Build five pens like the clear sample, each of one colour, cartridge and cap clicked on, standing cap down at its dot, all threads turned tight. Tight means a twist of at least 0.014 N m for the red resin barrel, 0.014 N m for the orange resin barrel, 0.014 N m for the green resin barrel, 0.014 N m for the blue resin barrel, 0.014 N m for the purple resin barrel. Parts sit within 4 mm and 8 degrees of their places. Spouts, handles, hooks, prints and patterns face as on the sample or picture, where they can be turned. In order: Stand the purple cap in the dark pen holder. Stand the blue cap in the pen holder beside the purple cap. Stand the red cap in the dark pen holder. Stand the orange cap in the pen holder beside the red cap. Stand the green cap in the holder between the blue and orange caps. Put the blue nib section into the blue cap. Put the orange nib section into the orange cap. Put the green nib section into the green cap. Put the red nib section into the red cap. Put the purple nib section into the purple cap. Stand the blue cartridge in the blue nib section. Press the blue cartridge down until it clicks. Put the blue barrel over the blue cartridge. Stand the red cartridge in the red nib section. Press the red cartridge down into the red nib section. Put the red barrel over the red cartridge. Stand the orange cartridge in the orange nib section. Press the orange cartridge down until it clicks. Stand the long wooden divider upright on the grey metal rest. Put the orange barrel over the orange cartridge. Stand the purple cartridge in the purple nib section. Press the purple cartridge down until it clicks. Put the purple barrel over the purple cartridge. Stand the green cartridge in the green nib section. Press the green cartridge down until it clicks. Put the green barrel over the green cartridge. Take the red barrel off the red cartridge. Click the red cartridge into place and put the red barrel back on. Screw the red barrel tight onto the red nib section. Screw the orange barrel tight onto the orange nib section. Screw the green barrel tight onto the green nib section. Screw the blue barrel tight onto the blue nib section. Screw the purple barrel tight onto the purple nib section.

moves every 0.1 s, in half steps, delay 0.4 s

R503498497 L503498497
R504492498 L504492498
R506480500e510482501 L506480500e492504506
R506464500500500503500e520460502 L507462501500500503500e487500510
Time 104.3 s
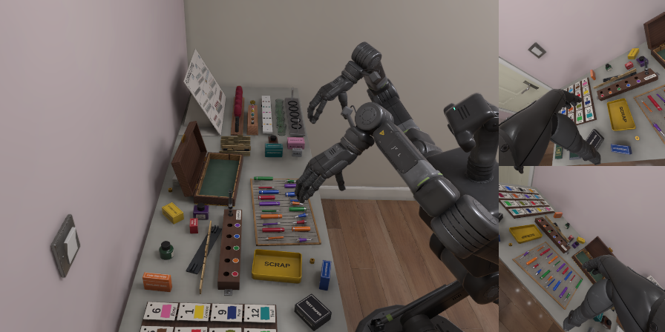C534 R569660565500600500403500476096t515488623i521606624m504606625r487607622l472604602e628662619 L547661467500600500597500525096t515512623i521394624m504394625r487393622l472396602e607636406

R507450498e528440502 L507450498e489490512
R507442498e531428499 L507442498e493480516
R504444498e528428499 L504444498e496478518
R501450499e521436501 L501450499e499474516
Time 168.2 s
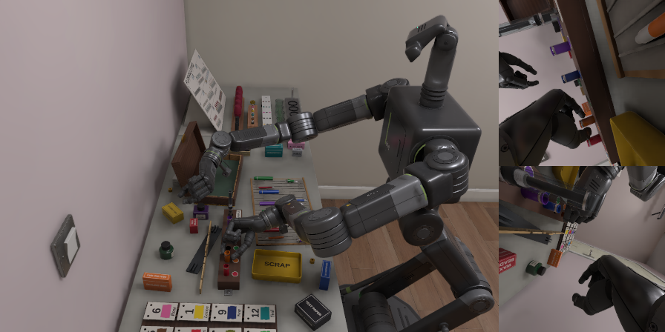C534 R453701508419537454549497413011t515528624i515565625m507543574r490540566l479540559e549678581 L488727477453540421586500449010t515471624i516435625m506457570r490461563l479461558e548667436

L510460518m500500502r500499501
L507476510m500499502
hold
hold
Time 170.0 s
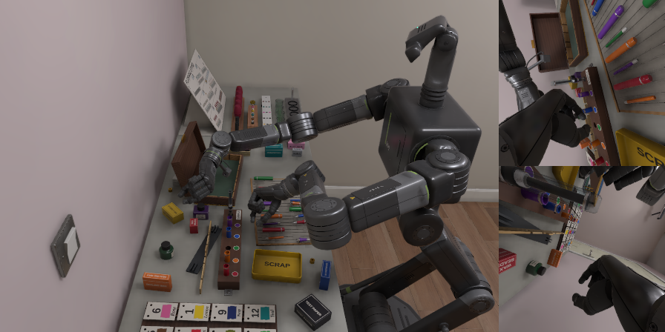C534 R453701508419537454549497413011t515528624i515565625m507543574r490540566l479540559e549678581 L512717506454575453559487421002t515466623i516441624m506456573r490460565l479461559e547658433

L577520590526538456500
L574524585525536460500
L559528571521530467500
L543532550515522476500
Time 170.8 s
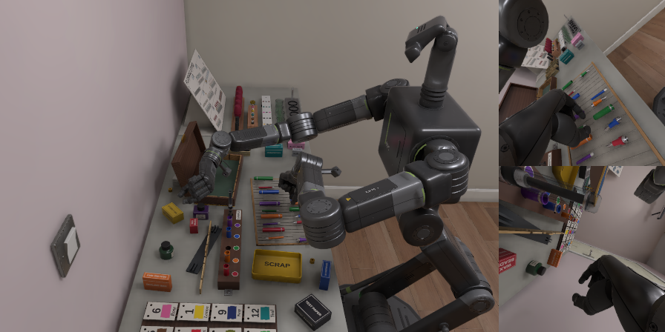C534 R453701508419537454549497413011t515528624i515565625m507543574r490540566l479540559e549678581 L542725541491599497508498400006t515468624i516438625m506456574r490460566l479461560e546665441

hold
hold
hold
hold
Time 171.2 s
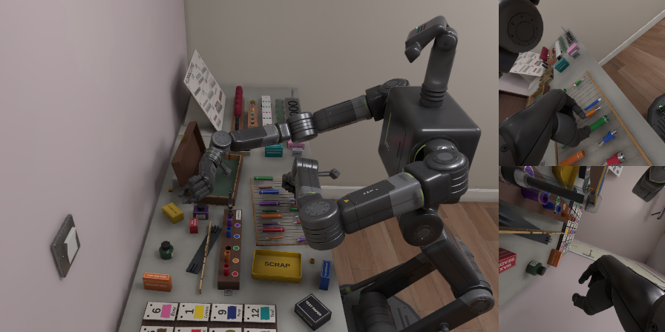C534 R453701508419537454549497413011t515528624i515565625m507543574r490540566l479540559e549678581 L544727543495600500505501400006t515468624i516438625m506456574r490460566l479461560e546667442

hold
L513516498
L523532497497500500500e506516503
L520542497e506520506
L511536500e504518504
L504530498e504518501
L503520500
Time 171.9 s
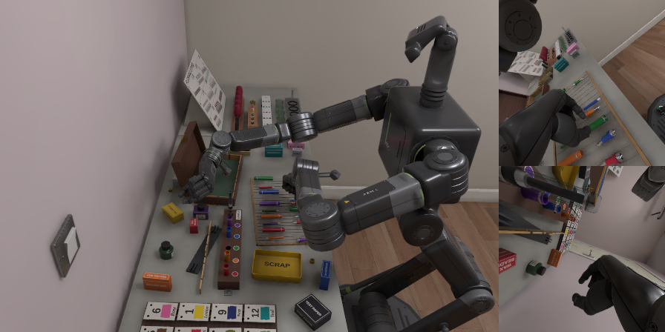C534 R453701509419537454549497413011t515528624i515565625m507543574r490540566l479540559e549678581 L546731542495600500505500400006t515468624i516438625m506456574r490460566l479461560e547669442

hold
hold
hold
Lt500496500i500503500
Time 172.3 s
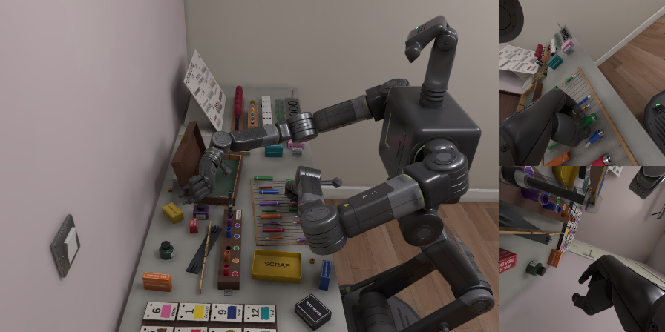C534 R453701508419537454549497413011t515528624i515565625m507543574r490540566l479540559e549678581 L547737542495600499505499400006t515468624i516438625m506456574r490460566l479461560e547672442

hold
Lt500496500
L501500499
Lt501491497i502509497m500500498r500500498l500500498
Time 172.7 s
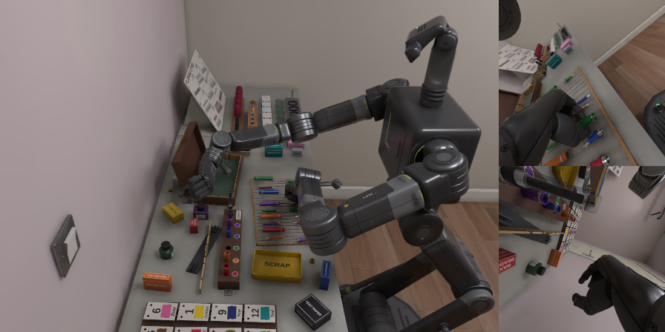C534 R453701508419537454549497413011t515528624i515565625m507543574r490540566l479540559e549678581 L547737542495600499505499400006t515468624i516438625m506456574r490460566l479461560e547672442

Lt501485495i502515495m500500497r500500497l501500497
Lt502484494i503516494m500500497
Li502517494m500500497r500500497l501499497
Lm500500497r500500497
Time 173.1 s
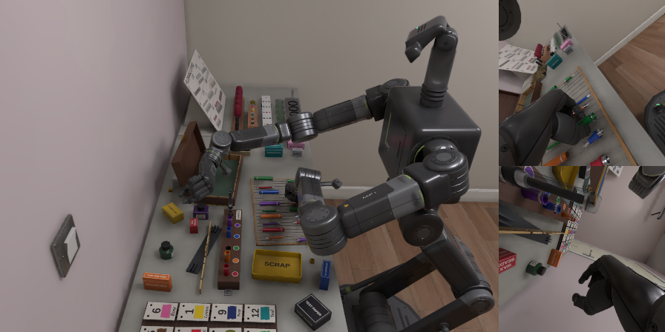C534 R453701509419537454549497413011t515528624i515565625m507543574r490540566l479540559e549678581 L547737542495600499505500400003t515466624i516439625m506456574r490460566l479461559e547672442

Lm500500497l501500498
Lt501485495i503516494m500500497r500500497l500500498
R503494500 L501496499500498500500
R504480501 L494478494501496499500m500500497r500499497l500500498
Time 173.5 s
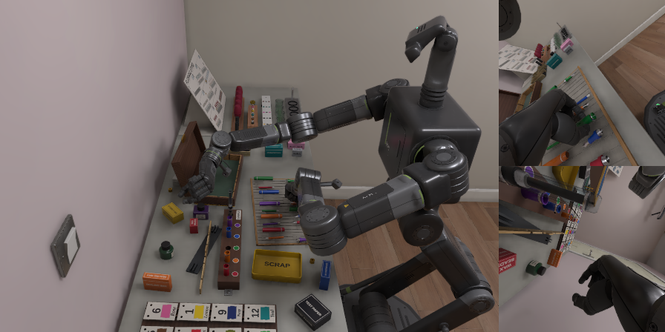C534 R453701509419537454549497413011t515528624i515565625m507543574r490540566l479540559e549678581 L547737542495600499505500400002t515465624i516440625m507456570r490460562l479460556e548672442

R510460501500498500500 L486456486504490493500
R530436506503494497500 L463440467510478484500t502485495m500500497r500499498l500499498
R553422512506490494500 L441438446515464473500
R578426520508486494500 L419446428519452466500
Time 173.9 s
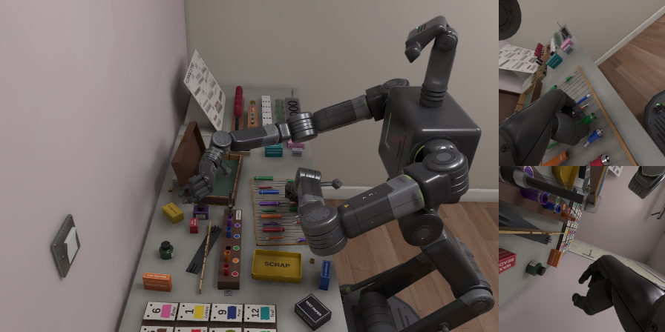C534 R453700508419537454549497413011t515528624i515565625m507543574r490540566l479540559e549678582 L547736542495600499506500400002t515465624i516440625m507456567r490460559l479460554e548672442

R599446521511482491500e516482585 L411456420522448460500m500499498r500499499l500499499
R614470523511478488500e523486583 L408470414522444457500
R618486524511476488500e526492574 L406478413522444457500
R616504523511476488500e528502563 L411486417523446458500r499498499
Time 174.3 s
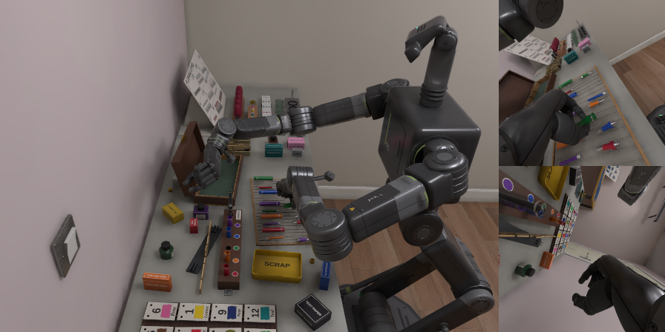C534 R462687511423541451553499415011t515528624i515565625m507543574r490540566l479540559e550675593 L537725533510599509528506404002t515465624i516440625m507456564r490459557l478459552e551667429

R615518522512478487500e529506556 L413490420522448460500
R611534518512478487500e531510546 L431494434518456467500
R608546515511478488500e531516540 L449496452512468476500
R598562511510478487500e530522529 L475496476505484489500
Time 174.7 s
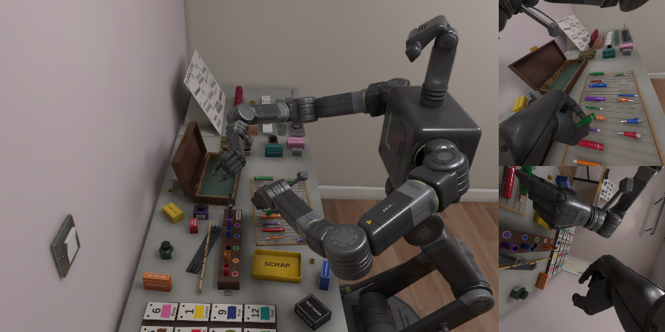C534 R485684515434550444565501424011t515528624i515565625m507543574r490540566l479540559e555673609 L519720517530590532563506423002t515465624i516440625m507455563r490458556l478458551e559667416

R585576507508480489500 L491498492501494496500
R562584499508484491500
R538586492506490494500
R517570488503494497500
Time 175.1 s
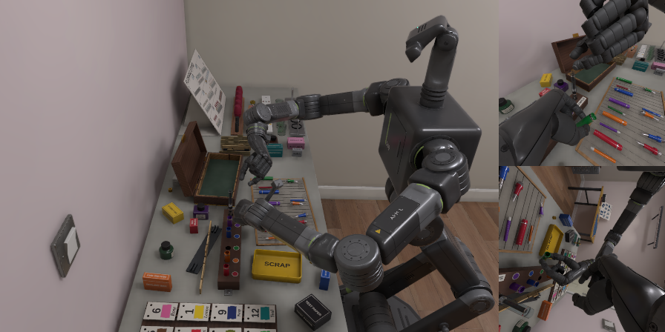C534 R506693518446559440575501434011t515528624i515565625m507543574r490540566l479540559e561676617 L508719507536580548580500439002t515465624i516440625m507455563r490457556l478458551e562669413

R504550490 L503498500
R500524494
hold
R503498500
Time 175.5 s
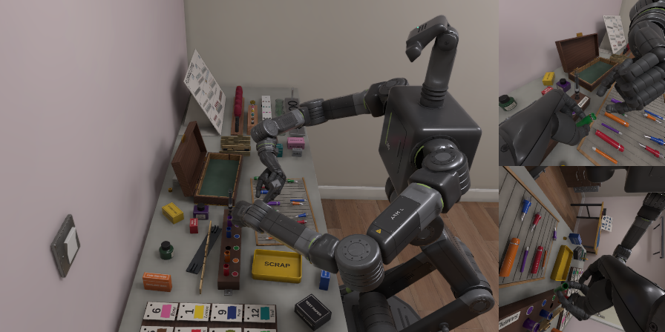C534 R515709517454564438580500440011t515528624i515565625m507543574r490540566l479540559e565683617 L508719507536580548580500440002t515465624i516440625m507455563r490457556l478458551e562669413

hold
hold
hold
Lt503485495
R500498500
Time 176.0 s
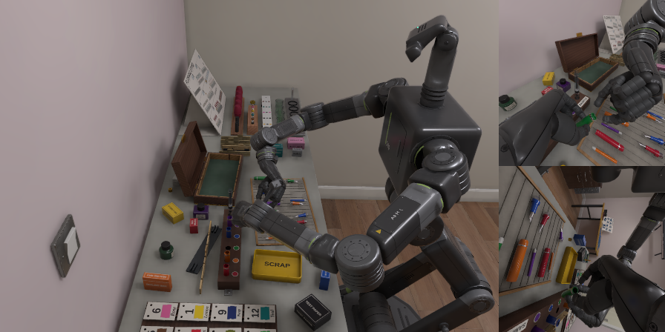C534 R515713516454564438580500440011t515528624i515565625m507543574r490540566l479540559e566685616 L508719507536580548580500440002t515465624i516440625m507455563r490457556l478458551e562669413

hold
hold
hold
R494506489501498499500
R487514482503498497500
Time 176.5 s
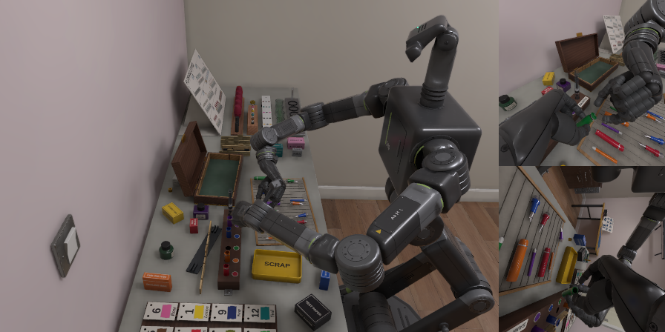C534 R514713516454564438580500440011t515528624i515565625m507543574r490540566l479540559e565685616 L508719507536580548580500440002t516465624i516440625m507455563r490457556l478458551e562669413

R485516478503498497500
R490512485
R496506493501500499500
R501502499
hold
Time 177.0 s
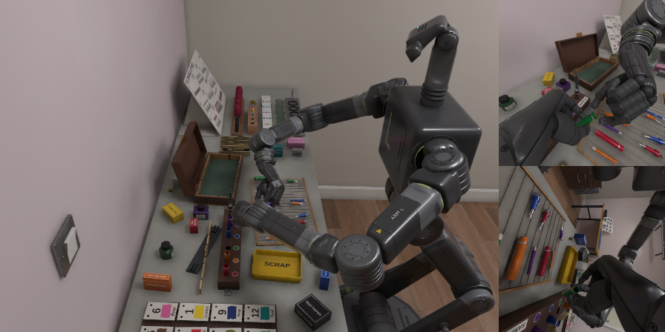C534 R513715514456565439581500441011t515528624i515565625m507543574r490540566l479540559e563685612 L508719507536580548580500440002t516465624i516440625m507455563r490457556l478458551e562669413

hold
hold
Rt499504500i500495500
hold
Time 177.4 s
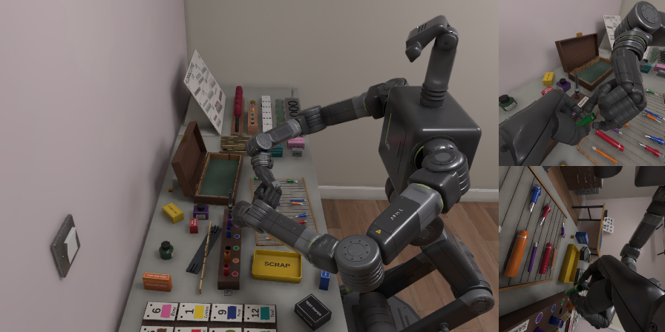C534 R512716512456566439581499441011t515528624i515565625m507543574r490540566l479540559e562685610 L508719507536580548580500440002t516465624i516440625m507455563r490457556l478458551e562669413

Rt500504500i501495500
Rt500503500i500494500
Rt500503500
Rt500501500i500497499
Rt501505498i501494497m500500498r500501498l500500499
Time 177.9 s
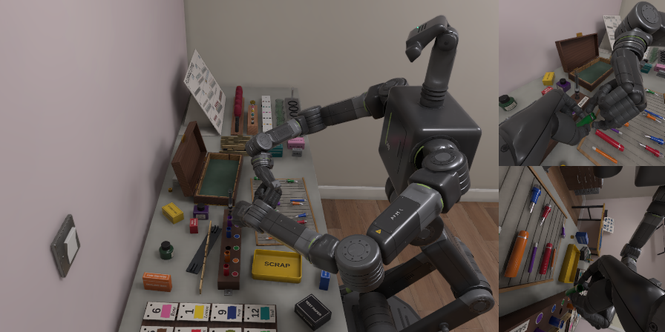C534 R512716512456566439581499441006t515531624i515561626m507543574r490540566l479540559e563685610 L508719507536580548580500440002t516465624i516440625m507455563r490457556l478458551e562669413

Rt501508497i501492496m500500497r500500497l501500497
Ri501493497
Rt501509498i501492498m500500497r500500497
Rm500500497r500500497l500500498
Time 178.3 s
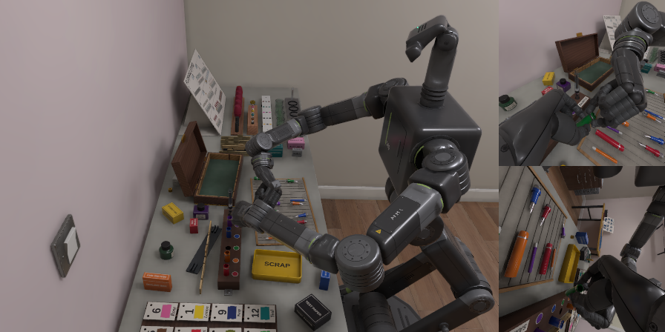C534 R512716512456566439581499441005t515532625i516559626m507544574r490540566l479540559e563685610 L508719507536580548580500440002t516465624i516440625m507455563r490457556l478458551e562669413

Rm500500497l500500498
Rm500500497r500500497l500500498
Rm500500497l500501498 Lt501489497i501512496
Lt500496499i500504499
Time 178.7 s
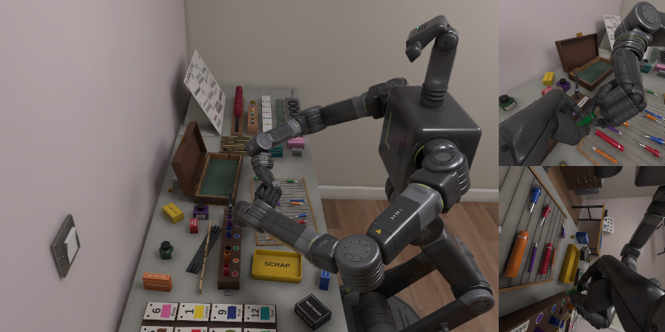C534 R512716512456566439581499441004t515533624i516559625m507544571r490540562l479540556e563685610 L508719507536580548580500440002t516465624i516440625m507455563r490457556l478458551e562669413

Rm500500497r500501497l500501498 Lt500501500i500499500
Lt500501500i500499500
Lt500502500i500498500
Rm500501498r499501499l500501499 Lt500502500i500498500
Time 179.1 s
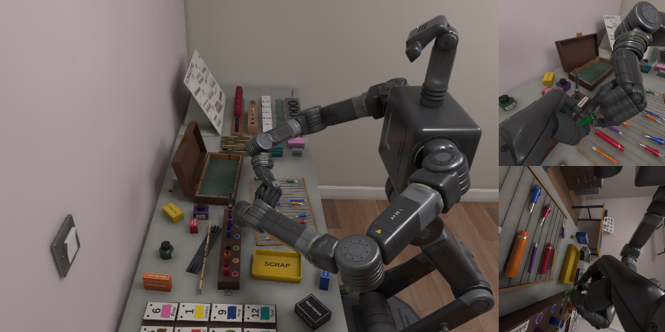C534 R512716512456566439581499441004t515533624i516559625m507544567r490540559l479540554e563685610 L508719507536580548580500440003t516465624i516440625m507455563r490457556l478458551e562669413

Lt500503500i500498500
Lm500500501r500501501l500500501
Rr500502499 Lt500503500m500501505r500502504l500501504
Li500499500r500501503l500501503
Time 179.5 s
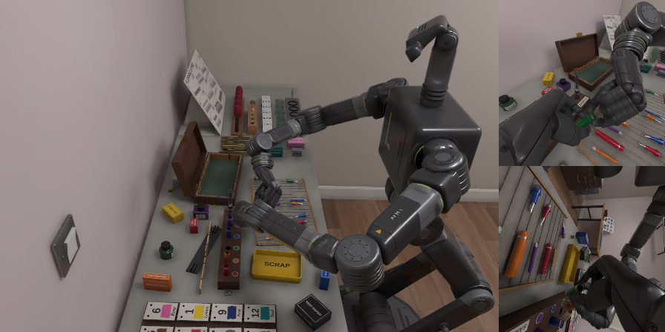C534 R512716512456566439581499441004t515533624i516559625m507544565r490541557l478541552e563685610 L508719507536580548580500440006t516467624i516437625m507455563r490457556l478458551e562669413

Lm500501507r500502506l501502505
L499494499r500500504l501500503
L497486494i499500500m499499504r500500504l500500503
L491474486m499500502r500499503l500500502
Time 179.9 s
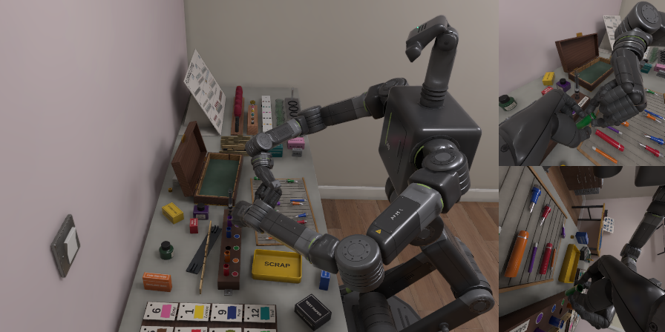C534 R512716512456566439581499441004t515533624i516559625m507545563r490543556l478542551e563685610 L508719507536580548580500440010t516471624i516435625m507456566r490459559l478459554e562669413

L490466482t499501500m500500502r500500502
L491474486m500500502r500500502l501500501
Lm500500502r500501501l501500501
Lm500500502r500501501
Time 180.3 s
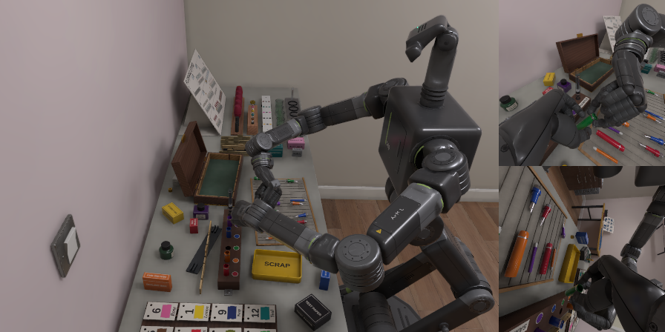C534 R512716512456566439581499441004t515533624i516559625m507545563r490543556l478542551e563685610 L507717506536580548580500440011t516471624i515435625m506456571r490459563l478460557e562668412

Lr500501501
Ll500501501
hold
hold
L503496503
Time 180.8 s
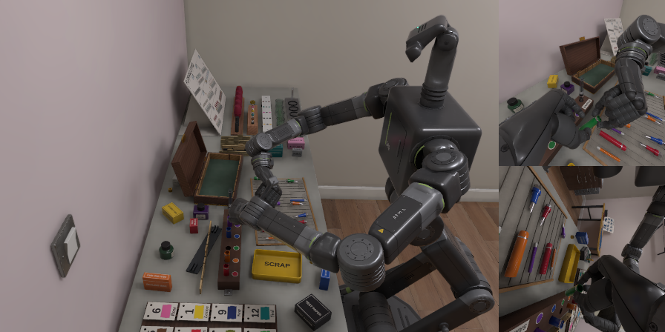C534 R512716512456566439581499441004t515533624i516559625m507545563r490543556l478542551e563685610 L506714504536580548580500440011t515472624i515435625m506456574r490460566l478461560e562667411

hold
hold
L501498501
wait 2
R497490497501510493500e493488502 L503488489501496499500
R490482490504522484500 L505480472504490493500
R480478478509538473500 L517484442507478484500
R472482465512546464500 L534502419509466473500
R462482456513554460500 L547522399512456464500e582488426
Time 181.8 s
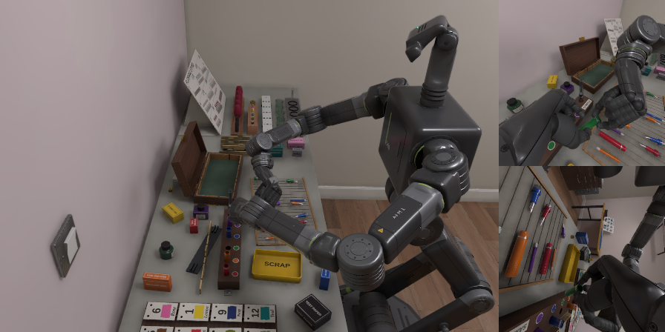C534 R512716512456566439581499441004t515533624i516559625m507545563r490543556l478542551e562685610 L506714504536580548580500440011t515472624i515435625m506456574r490460566l478461560e563666411

R458484454515556459500 L553534396513454463500e589486430
R457488453515558459500t500508498 L553540404513456466500e586488442
R455490454515558456500 L549538417511462469500
R452496454515558456500 L538532440508470474500
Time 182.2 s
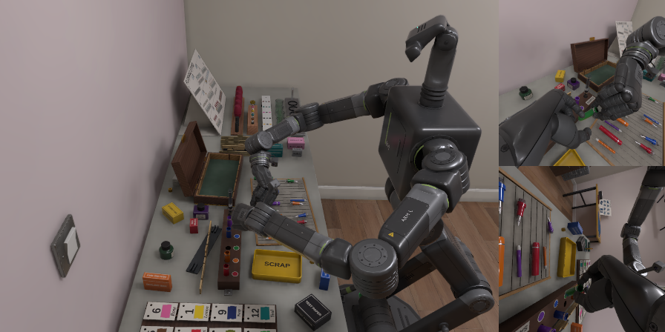C534 R507713508457578455562490422004t515533624i516559625m507545563r490543556l478542551e556679606 L510712492537573558589492454011t515472624i515435625m506456574r490460566l478461560e574664400

R452498454515558456500 L527522460505480483500
R452502454515558459500 L515510481503490491500
R455508457513554463500
R464514465509542470500
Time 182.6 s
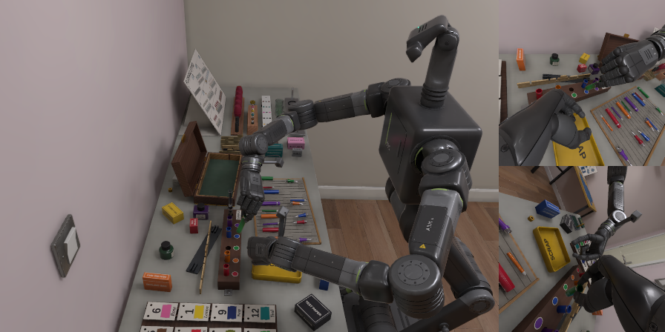C534 R498712499469593479523486404004t514533624i516559625m507545563r490543556l478542551e549671592 L519719474533559574594473480011t515472624i515435625m506456574r490460566l478461560e589662390

R477520478507530479500
R490514490504516487500
R499506499 L503498503
hold
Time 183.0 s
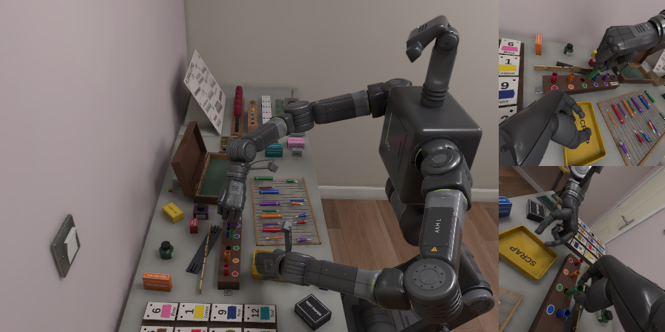C534 R489714491492600497484495401004t514533624i516559625m507545563r490543556l478542551e545665574 L522722470531556577594468485011t515472624i515435625m506456574r490460566l478461560e592662389

R503498503500500503500
hold
hold
hold
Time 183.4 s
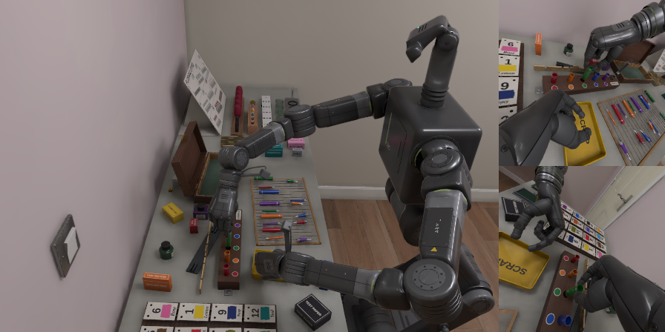C534 R487716488500600500474500404004t514533624i516559625m507545563r490543556l478542551e545665569 L522722471531556577594468485011t515472624i515435625m506456574r490460566l478461560e592662389

R501500501499500499500e498494496
R499504501e498494493
R497508503498500496500e500498489
R499510501498500496500e500500486
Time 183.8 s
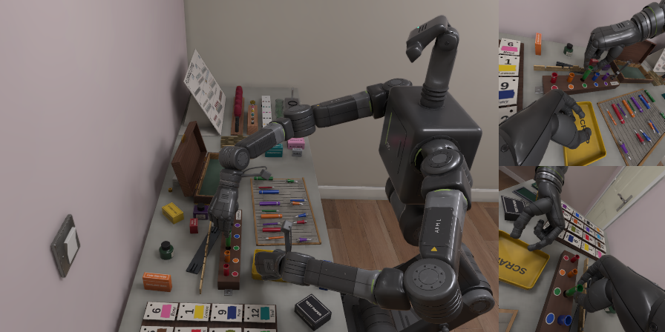C534 R487717488499600500474499404004t514533624i516559625m507545563r490543556l478542551e545665569 L522722470531556577594468485011t515472624i515435625m506456574r490460566l478461560e592662389

R500510503e501500490
R501508501e501500493
R503510503e501502496
R501510501
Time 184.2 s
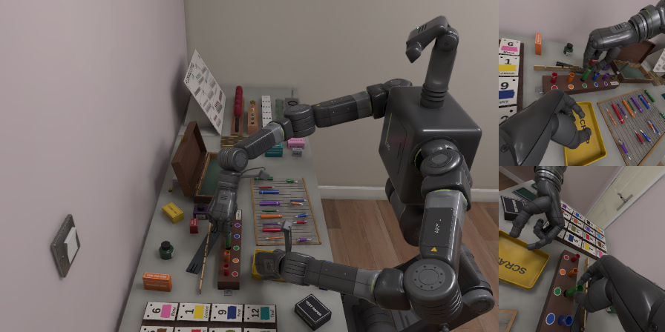C534 R487719488501600499473499404004t514533624i516559625m507545563r490543556l478542551e545665568 L522722471531556577594468485011t515472624i515435625m506456574r490460566l478461560e592662389

R501510501
R501510501
R503510503
R503510503
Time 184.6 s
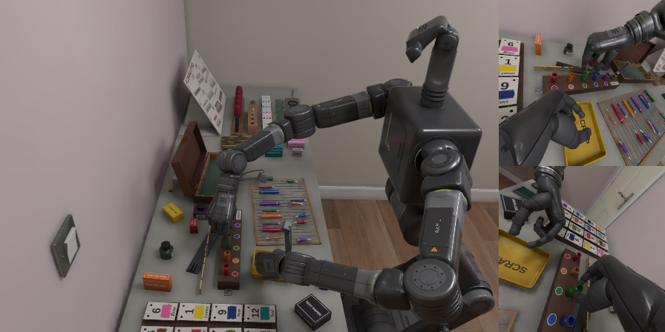C534 R487721488501600499473499404004t514533624i516559625m507545563r490543556l478542551e545665567 L522722470531556577594468485011t515472624i515435625m506456574r490460566l478461560e592662389

R504510501
R501510501
R501510501
R501506501
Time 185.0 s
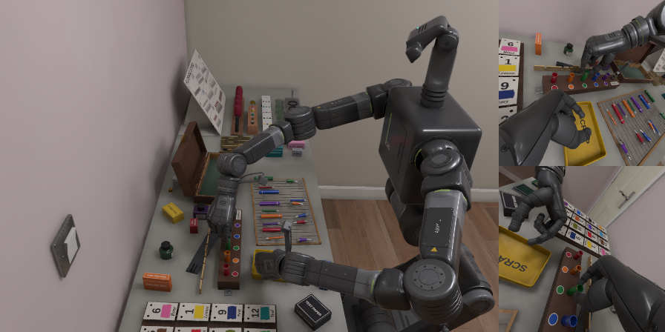C534 R486723488501600499473499404004t514533624i516559625m507545563r490543556l478542551e545666567 L522722470531556577594468485011t515472624i515435625m506456574r490460566l478461560e592662389

hold
hold
hold
hold
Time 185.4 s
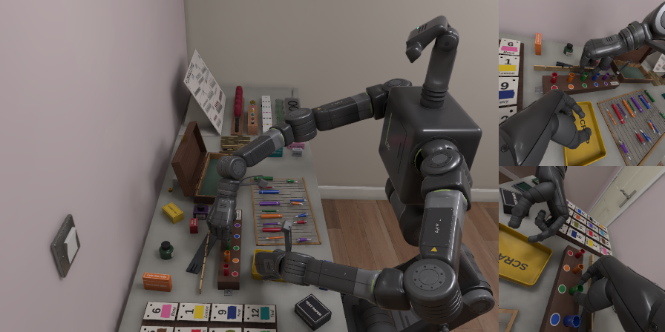C534 R487726488502600499473499404004t514533624i516559625m507545563r490543556l478542551e546667566 L522722470531556577594468485011t515472624i515435625m506456574r490460566l478461560e592662389

R503498503
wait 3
Rt501506498i501494498
Rt500502500i500498500
Rt500499500i500501500
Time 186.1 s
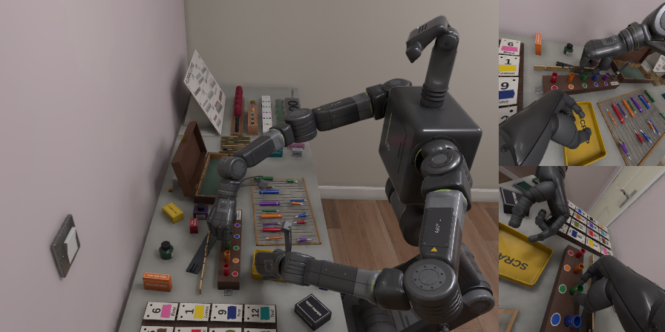C534 R487726488501600499473499404004t514533624i516559625m507545563r490543556l478542551e546667566 L522722470531556577594468485011t515472624i515435625m506456574r490460566l478461560e592662389

Rt500499500i500501500
Rt500498500i500502500
Rt500497500i499503500
Rt500496500i499504500
Rt500498500i499504500m500499503r500498502l500499502
Rt501499500m500498504r500499504l501498503
Rm499499508r500498507l501498506
Rl500500504
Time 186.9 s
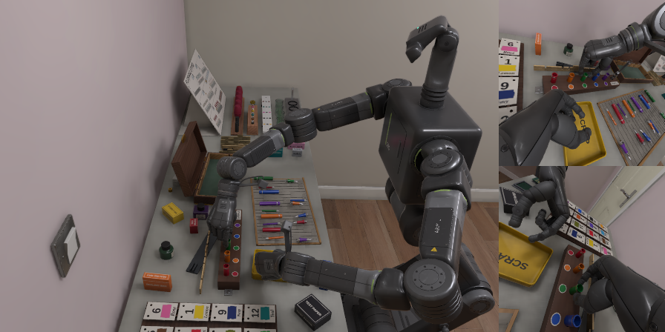C534 R487726489501600499473499404010t514529624i515563626m507545563r490543556l478542551e546667566 L522722470531556577594468485011t515472624i515435625m506456574r490460566l478461560e592662389

R503492503r500500504l500500503
R503482503m500500502r500500502l500500502
R500466503m500500502r500500502
R500458503m500500502
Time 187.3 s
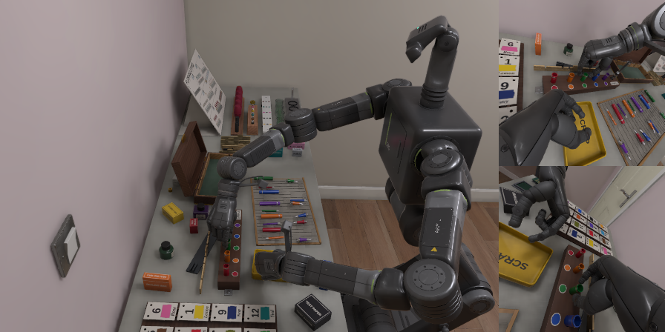C534 R487726488501600499473499404012t515528624i515566626m506543570r490541562l479540556e546667566 L522722471531556577594468485011t515472624i515435625m506456574r490460566l478461560e592662389

R500468503m500500502r500500502l500500501
hold
Rr500499501
Rl501499501
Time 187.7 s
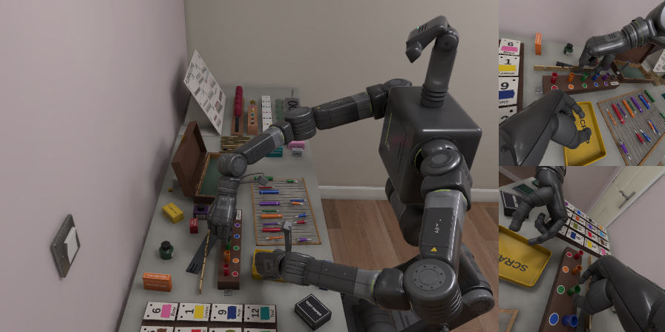C534 R486721489501600499473499404012t515528624i515566626m506543573r490541565l478540558e545665567 L522722470531556577594468485011t515472624i515435625m506456574r490460566l478461560e592662389

R504498501i500497499
R510492507499498501500t500501500 L499488499499500499500
R522484515500496503500t500506499i501493498m500500499r500500499l500500499 L490474493498502496500
R542482532500494508500t500503500i500498500m500500501r500501500l500501500e496492571 L471458489491508489500
R566484547500490511500i500499500l500501500e501490603 L452444487484514479500
